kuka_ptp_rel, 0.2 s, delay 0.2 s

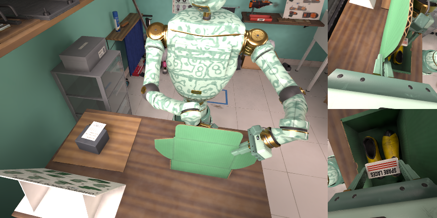R joints 59 1 -51 78 93 -122 8, 498 41 122, -2 26 -97, 100 2 -1, 83. L joints 67 35 -43 75 127 -106 -26, 577 175 222, 2 -65 -76, -100 -2 -1, 3. Torso joints 326. Base. Camera 1018 1 838, -70 -16 -70, -21 98 -1

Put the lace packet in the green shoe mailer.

R: PTP_REL {A1 -0.81, A2 -0.71, A3 -0.45, A4 -1.98, A5 -2.50, A6 2.55, A7 -2.33}
R: GRIP(74.9)
L: GRIP(0.5)
